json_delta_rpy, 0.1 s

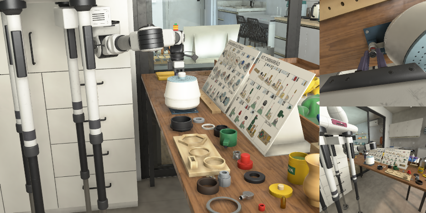R 552 -87 86, 0 1 -100, -31 -95 -1, 21. Base. Camera -273 -1662 527, 40 87 -29, 90 -43 -3

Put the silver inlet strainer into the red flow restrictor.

{"arm": {"position": {"x": -0.2, "y": 1.0, "z": -3.2}, "grip": 0.10}}
